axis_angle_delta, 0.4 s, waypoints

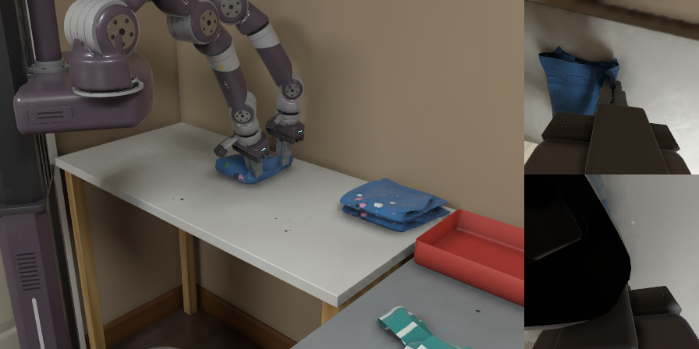R 418 125 33, 22 34 -92, 54 -83 -18, 9. L 515 196 29, -7 10 -99, 54 -83 -12, 7. Base. Camera 92 -1283 624, 22 90 -38, 97 -24 0

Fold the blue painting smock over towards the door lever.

right position: -0.3 0.5 2.3; rotation: -0.83 -0.56 0.01 1.9; gripper: 0.0
left position: -0.2 0.3 2.4; rotation: -0.70 -0.71 0.00 1.1; gripper: 0.0
base: 0.0 0.0 0.0
